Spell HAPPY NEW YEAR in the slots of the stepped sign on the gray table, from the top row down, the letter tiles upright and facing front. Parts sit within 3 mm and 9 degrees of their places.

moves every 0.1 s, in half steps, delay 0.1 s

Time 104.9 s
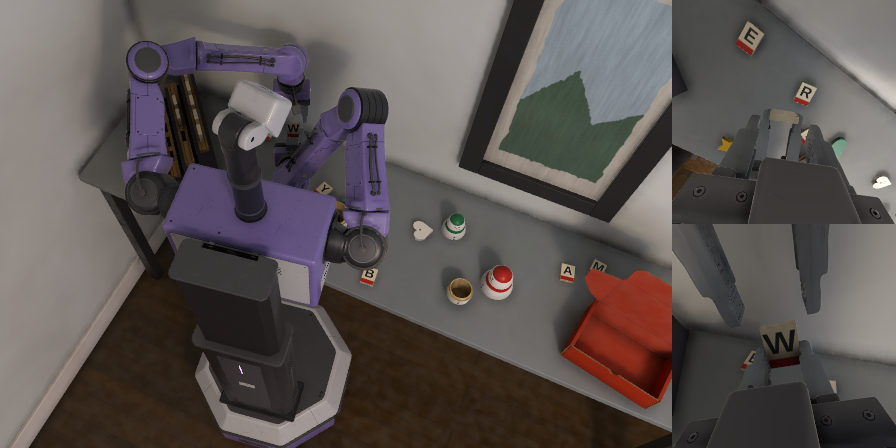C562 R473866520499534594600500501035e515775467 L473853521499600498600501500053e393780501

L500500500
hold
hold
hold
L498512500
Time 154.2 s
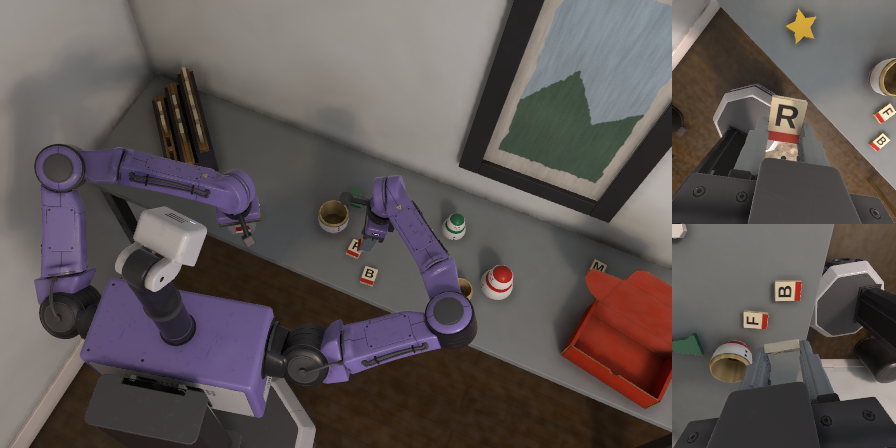C562 R518860430482598495489493401035e556792355 L443843429498599514598499520035e363770422

B467499531
R504502504 L504502504 B479499521
B490499510
R504502502 B504499509
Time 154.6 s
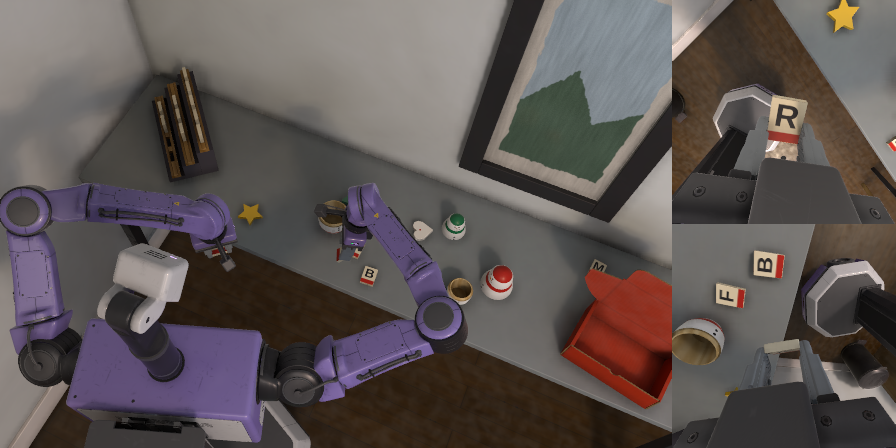C562 R508860424482598494498493400035e551793353 L433843416497599514596499529035e353770401

L502502504 B517500518
R500502504 L501502506 B531500535
B542502550
R493502509 B552503561
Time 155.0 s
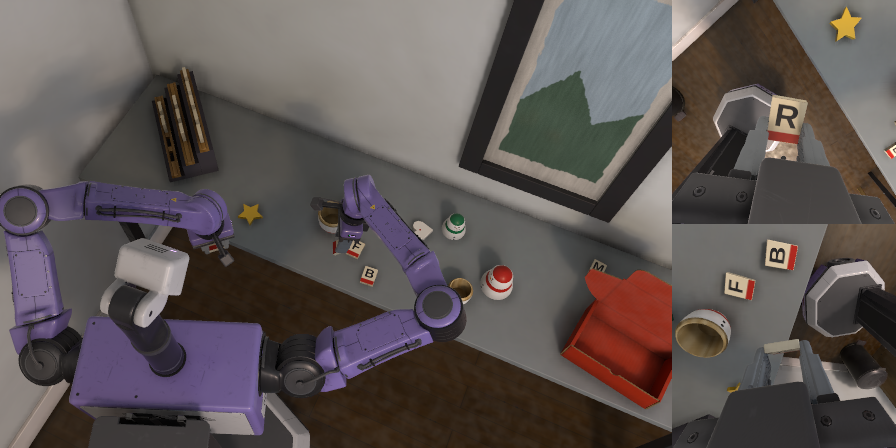C562 R505860429482598494501494400035e551793363 L431842419496599514595500533035e350770403

L494502505 B560504569
B565504571
R498500502 B567505574
B567505573
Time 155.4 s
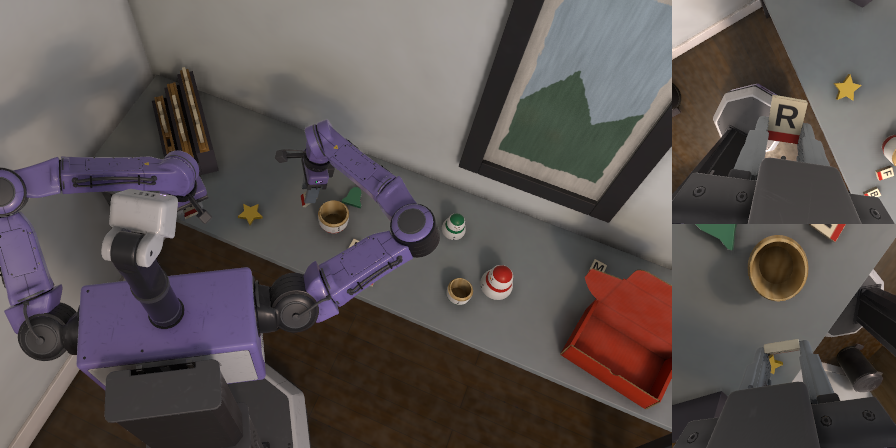C562 R481860470484598489521493402035e540793410 L410843445493599512586500550035e336770412

B563504569
B557504560
B548503552
R503496494502500500500 B537502539
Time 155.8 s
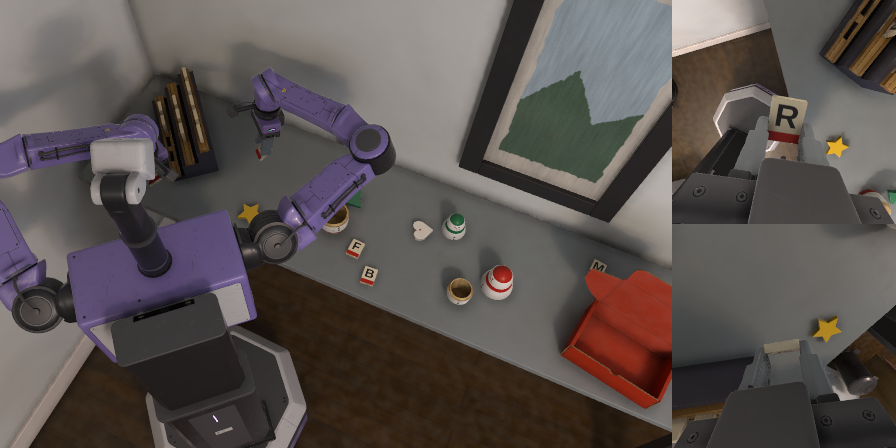C562 R453861502486598486538492408035e519792458 L387843465492599511576500565035e318770420

B524501524
B511501511
R507498493 L506496495
R506498495
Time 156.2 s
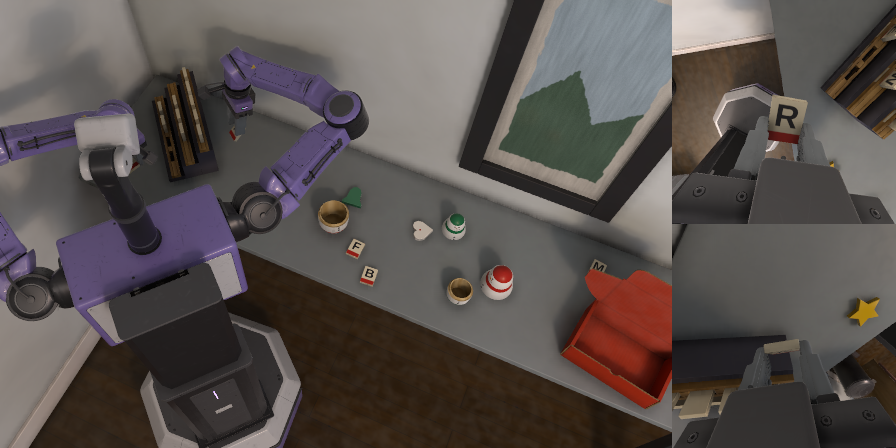C562 R434861518488598485547493412035e507792477 L372843474491599510569499572035e310770422

hold
L500502502500502500500
L498502502
hold
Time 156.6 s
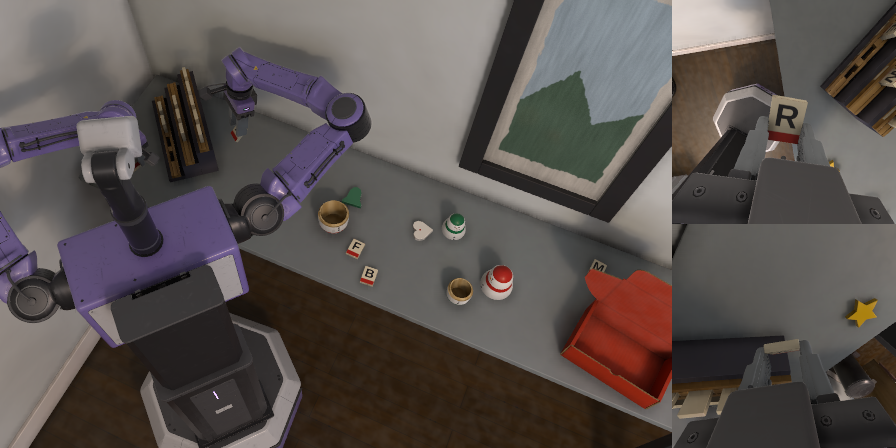C562 R435860517488598486547493412035e508793476 L373843474490599510569499572035e311770422

hold
R500488498504502496500 L499492492
R494476501505502489500 L495486484
R480456504510504481500 L487470469
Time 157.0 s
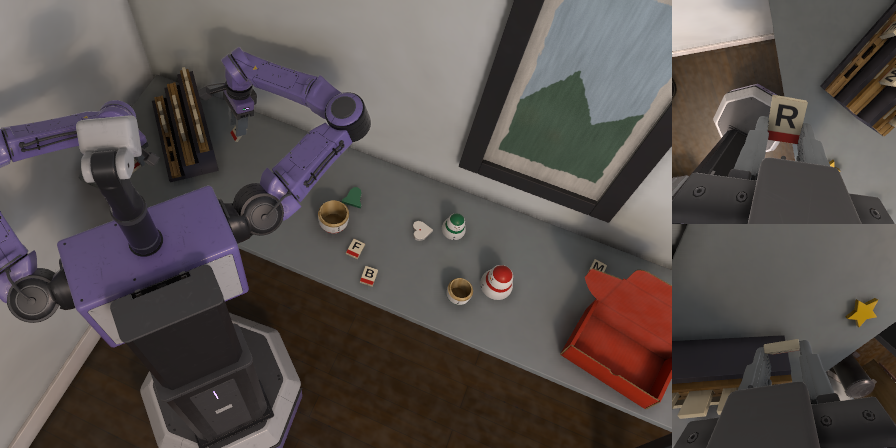C562 R435860518488598486547493412035e508793476 L373843473490599510570500572035e311770422

R462438506512504475500 L482454454
R437430510515506470500 L476436438e470470441
R413432514515506470500 L473428428e467470431
R393452518515506472500 L473428428e467474431
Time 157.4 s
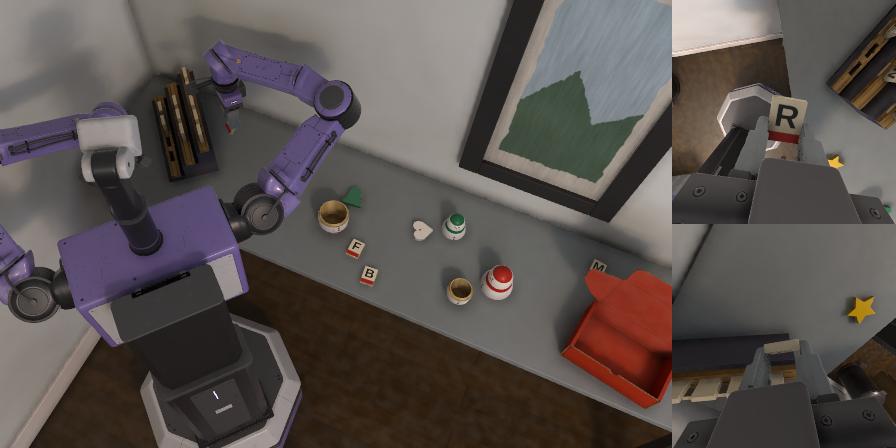C562 R430851519500600492544493410035e499783479 L371836467490599511570499572035e308766415

R381474519515506472500 L476436436
R379500520515506472500 L481452452
R379524520515506472500 L487466467
R383546519515506472500
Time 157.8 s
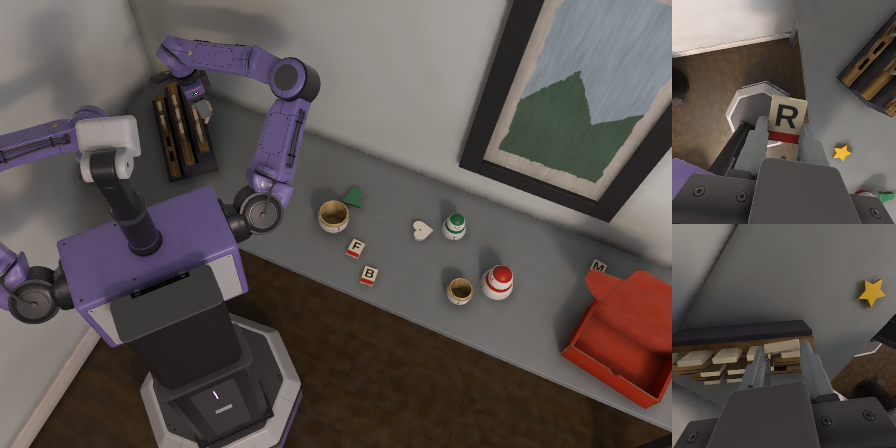C562 R411845522518598501539494408035e475772485 L367825456491599511570499572035e303762404

R389562519515506472500 L497492492
R399576518515506472500
R409586517517506472500
R421596516518506474500
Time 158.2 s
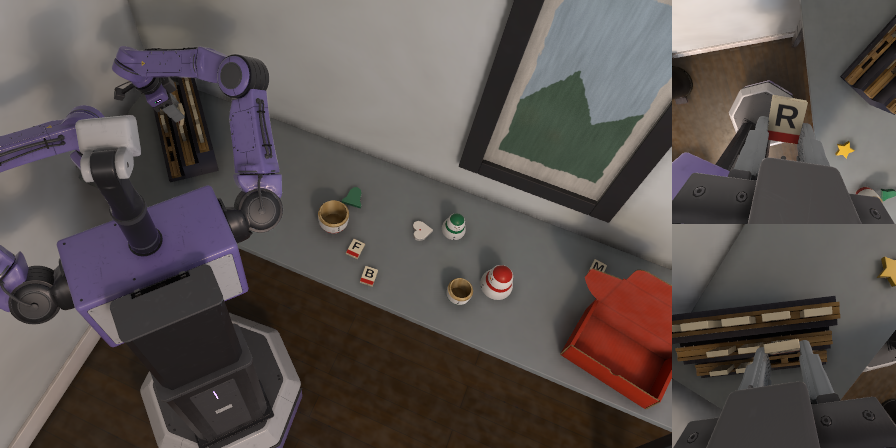C562 R392854525534594508535495406035e446775488 L366823454490599510570500572035e302761402

R431604513518506474500
R449604511516504476500
R467596507512504479500
R484574505509502485500
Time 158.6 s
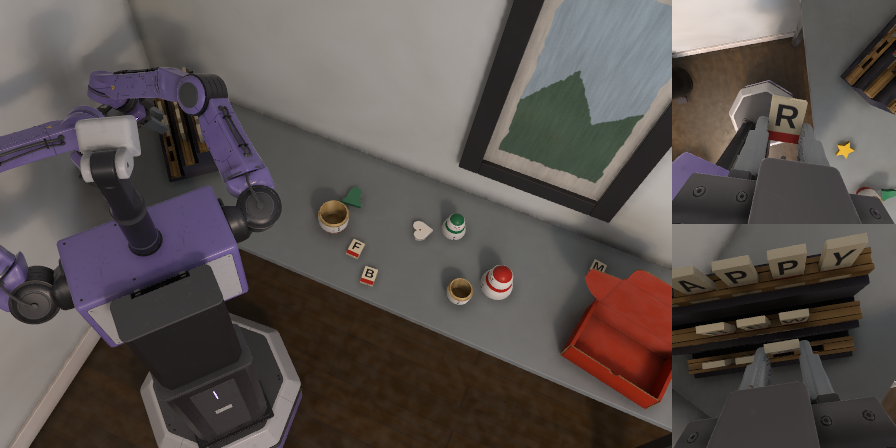C562 R380870526549586514531498405035e423789486 L366823454490599510570500572035e302761402

R496552504
R500528504
R502514502
hold
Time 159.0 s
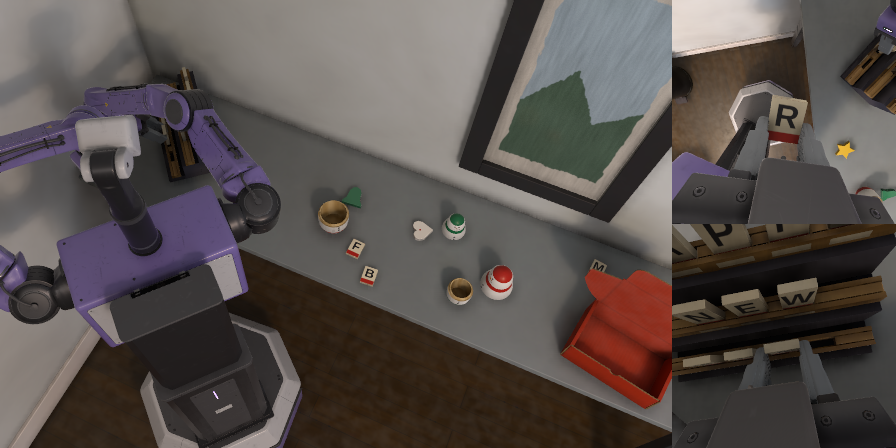C562 R378881527555582517530500405035e415799485 L366823454490599510570499572035e302761402

hold
hold
R500502502
R500506504
R500512504
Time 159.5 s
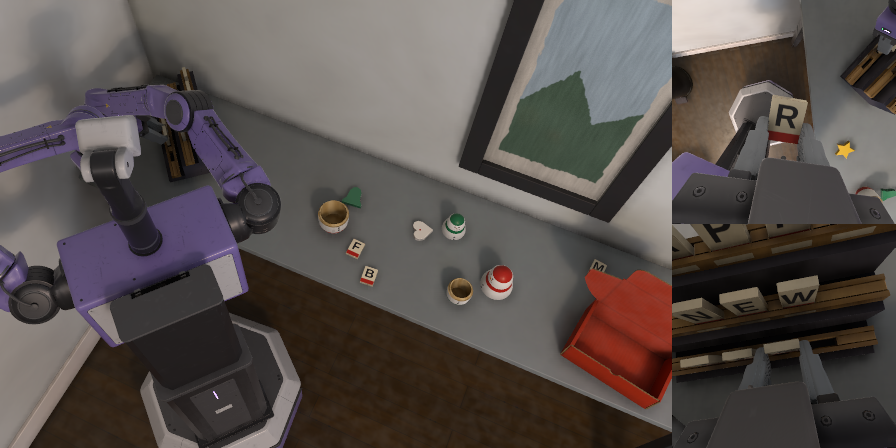C562 R378881527555582517530500405035e415799485 L366823454490599510570499572035e302761402

R500516502
R500518500
R500518500
R500516500
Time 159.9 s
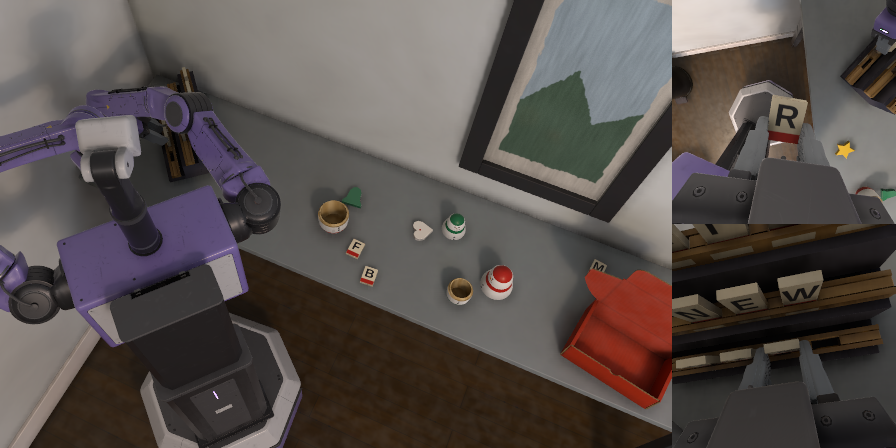C562 R378884528555582517530500405035e415801485 L366823454490599510570499572035e302761402

R500514500
hold
hold
hold
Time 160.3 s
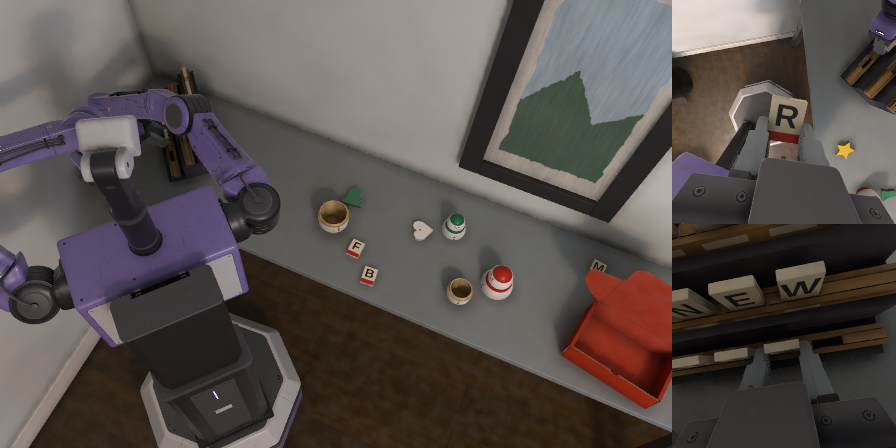C562 R378886528555582517530500405035e415803485 L366823454490599510570499572035e302761402

R502500500500500502510
R502500500500500502507
hold
R500500500
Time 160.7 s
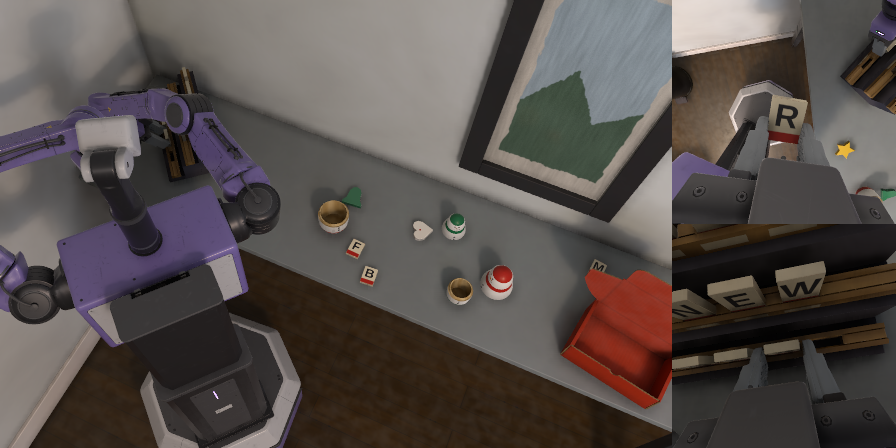C562 R378886528554582517530500405042e415803485 L366823454490599510570499572035e302761402

R498496500 L502500502502504500500
R498488500 L507504507506510501500
R498472498498498502500 L518510516512520501500
R498452496495494507500 L533518527516530502500e503516530
